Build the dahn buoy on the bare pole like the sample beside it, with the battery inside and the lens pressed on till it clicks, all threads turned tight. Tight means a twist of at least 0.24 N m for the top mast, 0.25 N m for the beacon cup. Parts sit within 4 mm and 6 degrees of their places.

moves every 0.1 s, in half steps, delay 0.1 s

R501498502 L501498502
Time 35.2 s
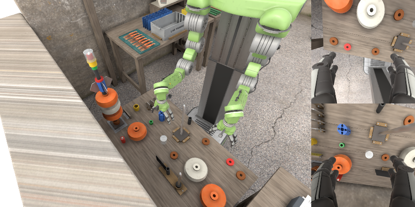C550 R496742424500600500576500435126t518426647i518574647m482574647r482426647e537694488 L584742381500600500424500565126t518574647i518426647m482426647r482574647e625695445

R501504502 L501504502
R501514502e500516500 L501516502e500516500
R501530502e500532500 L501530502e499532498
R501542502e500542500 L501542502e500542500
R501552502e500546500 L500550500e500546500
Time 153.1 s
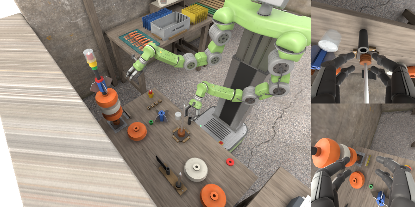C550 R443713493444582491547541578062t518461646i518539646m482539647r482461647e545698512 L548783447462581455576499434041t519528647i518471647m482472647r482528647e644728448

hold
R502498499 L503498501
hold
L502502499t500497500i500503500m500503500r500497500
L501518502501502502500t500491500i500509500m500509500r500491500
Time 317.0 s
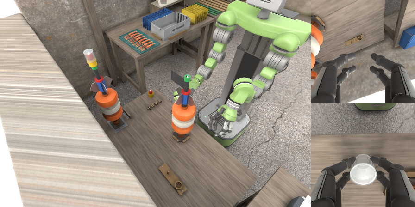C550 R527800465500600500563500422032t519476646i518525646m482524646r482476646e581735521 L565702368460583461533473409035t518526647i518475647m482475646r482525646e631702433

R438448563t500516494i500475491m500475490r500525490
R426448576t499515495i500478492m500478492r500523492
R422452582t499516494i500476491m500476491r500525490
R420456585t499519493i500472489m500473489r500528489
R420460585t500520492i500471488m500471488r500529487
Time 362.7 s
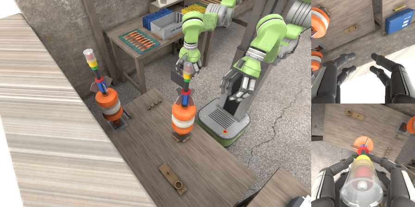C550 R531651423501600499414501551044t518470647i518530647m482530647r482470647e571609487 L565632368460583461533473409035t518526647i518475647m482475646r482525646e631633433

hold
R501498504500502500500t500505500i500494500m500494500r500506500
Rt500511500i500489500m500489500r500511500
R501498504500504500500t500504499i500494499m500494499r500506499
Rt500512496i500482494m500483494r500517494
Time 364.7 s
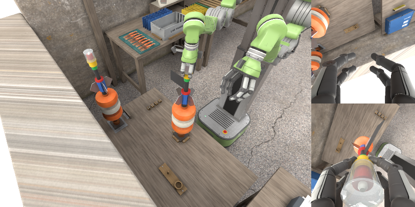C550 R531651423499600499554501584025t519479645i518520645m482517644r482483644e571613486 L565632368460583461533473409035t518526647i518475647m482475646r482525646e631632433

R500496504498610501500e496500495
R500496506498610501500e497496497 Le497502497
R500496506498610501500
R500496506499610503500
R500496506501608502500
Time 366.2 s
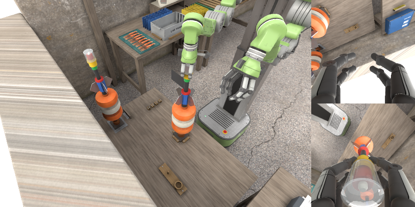C550 R531652423500600501457501410025t519479645i518520645m482517644r482483644e569616484 L565632368460583461533473409035t518526647i518475647m482475646r482525646e631632433

R503496508502564499500t499518493i501473488m501478490r501521491
R503496508502550499500i501472488m501477490r501522491
R503496508500534500500t499522491i501468485m501474487r501525488
R502496506500520500500t499525489i501465482m501470484r501529485
R502496506502512499500i501465482m501470484r501529485
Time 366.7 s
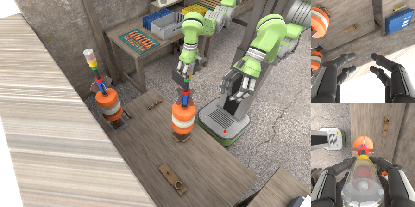C550 R531652423500600501425501434025t519479645i518520645m482517644r482483644e569616485 L565632368460583461533473409035t518526647i518475647m482475646r482525646e631632433

R502496506501508497500i501465482m501470484r501529485
Ri501466482m501470484r501529485
Ri501466482m501471484r501529485e503468508
Ri501466482m501471484r501529485e505468507
Ri501466482m501471484r501529485e505468507
Rt500524489i501466482m501471485r501529485e503468508
Re503468508
R503496508i501466482m501471484r501529485
R503494508i501466482m501471484r501529485
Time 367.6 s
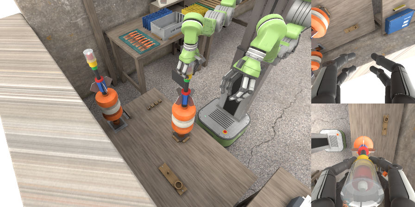C550 R531652423501600501423501437025t519479645i518520645m482517644r482483644e569616485 L565632368460583461533473409035t518526647i518475647m482475646r482525646e631632433

Ri501466483m501471485r501529486e505466507
R503494508500502500500i501466482m501471485r501529485
Ri501466482m501471485r501529485
Ri501466482m501471485r501528485e499466503
Ri501466482m501471485r501528485
Ri501466482m501471485r501528485
Rt499513495i501481493m501485494r501515494
Rt500501500i500499500m500499500r500501500
Rt500499500i500501500m500501500r500499500
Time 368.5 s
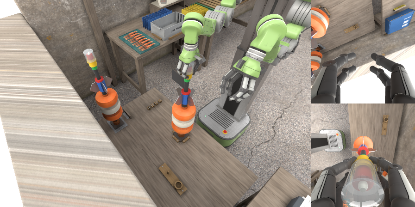C550 R531652423500600501422501437026t519478645i518521645m482517645r482483645e569616485 L565632368460583461533473409035t518526647i518475647m482475646r482525646e631632433

Rt500499500i500501500m500501500r500499500
Rt500499499i500501499m500501499r500499499
Rt500498499i500501499m500501499r500498499
Rt500493500i500507500m500510500r500489500
Rt499491501i500509501m500513501r500486501
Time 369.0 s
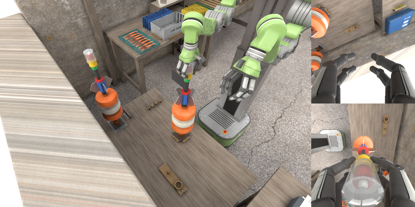C550 R531651424501600501422501437034t519474645i518524645m482521645r482480645e569615485 L565632368460583461533473409035t518526647i518475647m482475646r482525646e631633433

Rt499494501i500507501m500510502r500490502
Rt500499501i500503501m500504502
Rr500500501
Rt500501500
hold
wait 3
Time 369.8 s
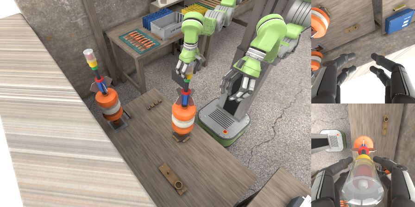C550 R531651424501600501422501437047t518469646i518532647m482531647r482469647e569615485 L565632368460583461533473409035t518526647i518475647m482475646r482525646e631632433

R504500505
hold
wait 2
R501498504500502500500t500505500i500495500m500494500r500506500
Rt500511500i500489500m500488500r500511500
R502498506500502500500t500512500i500488500m500488500r500512500e498492501 Le497502497
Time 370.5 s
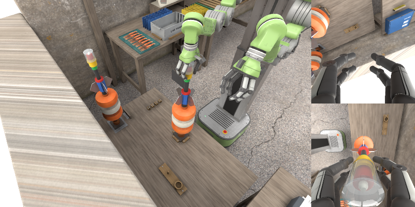C550 R531651423501600501422501438038t518474646i518528647m482526647r482474647e569615484 L565632368460583461533473409035t518526647i518475647m482475646r482525646e631632433

R502500506500504500500t500503499i500494499m500494498r500506499e497494499
R500498506500504500500t500510496i500484494m500484493r500516494e496496500
R500498506500504500500t500518492i500473488m500474487r500525488
R502498506t500519493m500475489
R503496508500502500500m500479492r500522490
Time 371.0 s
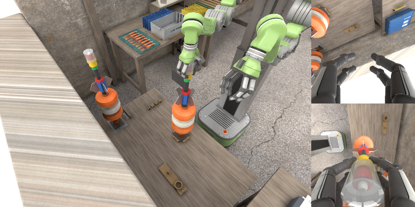C550 R531652423501600501420501440027t519478645i518521645m482517644r482482645e569615485 L565632368460583461533473409035t518526647i518475647m482475646r482525646e631633433

R502496506500504500500t500520492i500472488m500476490r500525489
R502496506t500523490i500468485m500472487r500528486
R502496506500504500500t499525488i500465482m500469484r500532483
R502496506499508498500r500531483
R504496505499524498500
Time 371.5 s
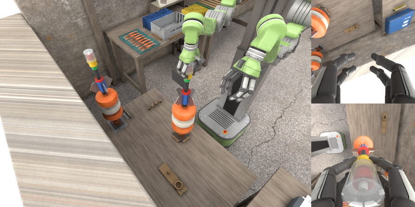C550 R531652424500600501418501443026t519479645i518521645m482517644r482484645e570616485 L565632368460583461533473409035t518526647i518475647m482475646r482525646e631633433

R504496505501540497500r500530484
R504496505501538497500
R502496506501526497500
R502496506499514498500
R502496506499508498500
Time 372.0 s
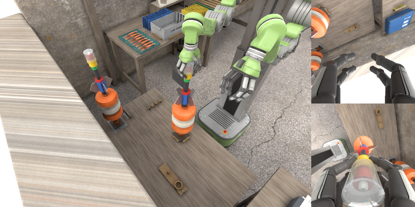C550 R531652424501600501406501466026t519479645i518521645m482517644r482484645e569616485 L565632368460583461533473409035t518526647i518475647m482475646r482525646e631633433

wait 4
Rt500513495i500481493m500484494r500516493
Rt500499500i500499500m500499500r500501500
Ri500501500m500501500r500499500
Rt500499500i500501500m500501500r500499500
Rt500499500i500501500m500501500r500499500
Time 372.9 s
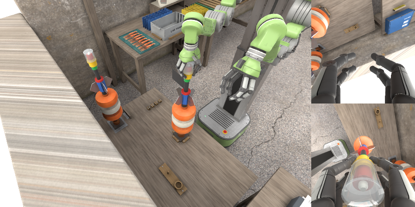C550 R531651424501600500406501467031t519476646i518523646m482519645r482481645e569616485 L565632368460583461533473409035t518526647i518475647m482475646r482525646e631633433

Ri500502500m500502500r500499500
Rt500493500i500508500m500511500r500489500
Rt500491501i500510501m500513501r500487501
Rt500493500i500507501m500510501
Rt500499501i500502501m500504501r500496501
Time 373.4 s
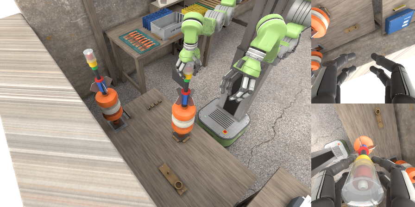C550 R531651424501600501405502468047t519468646i518531646m482530646r482471646e569616485 L565632368460583461533473409035t518526647i518475647m482475646r482525646e631633433

Rt500501500
hold
hold
R502498506500502500500t500503500i500497500m500497500r500503500
Rt500508500i500491500m500492500r500508500
R502498506500504500500t500512500i500488500m500488500r500512500
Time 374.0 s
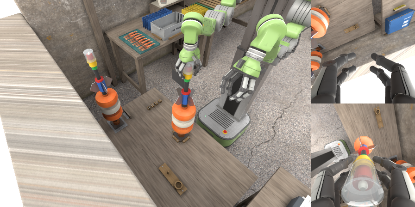C550 R531651424502600501405502468044t519470647i518530647m482530647r482470647e569616485 L565632368460583461533473409035t518526647i518475647m482475646r482525646e631633433

Rt500503499i500495499m500496499r500505499e500492500 Le497502497
R502498506500502500500t500511496i500483494m500483494r500517494
R502498506500504500500t500521491i500470486m500472487r500528487
Rt499527488i500462480m500465482r500534482
R502498506500504500500t499520492i500471487m500476490r500524489
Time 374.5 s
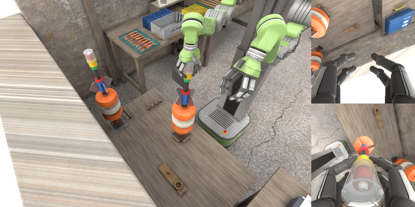C550 R531652423501600501404502472025t519479645i518520645m482517644r482483644e569615485 L565632368460583461533473409035t518526647i518475647m482475646r482525646e631633433

Rt499518493i500473489m500478491r500522490
R502496506500504500500t499521491i500470486m500475488r500526488
Rt499523489i500466483m500471485r500529485
R502498506499506498500t500525489i500465482m500469484r500531484
R502496506499518498500
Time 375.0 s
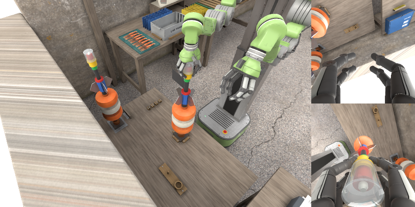C550 R531652423501600501403501474025t519480645i518520645m482517644r482483644e570615485 L565632368460583461533473409035t518526647i518475647m482475646r482525646e631633433

R502496506500530500500
R504498505500530500500
R502498506499522498500
R502498506499514498500
R502498506499510498500
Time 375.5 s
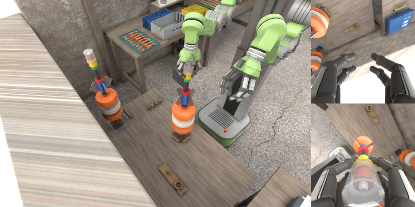C550 R531652423501600501400501494023t520481645i518520645m482517644r482484644e569616485 L565632368460583461533473409035t518526647i518475647m482475646r482525646e631633433

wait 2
Rt499518492i500473488m500475488r500524489
Rt500506498i500490497m500491497r500509497
Rt500499500i500501500m500501500r500499500
Rt500499500m500501500r500499500
R502498506t500499500i500501500m500501500r500499500
Rt500499500i500501500m500501500r500498500
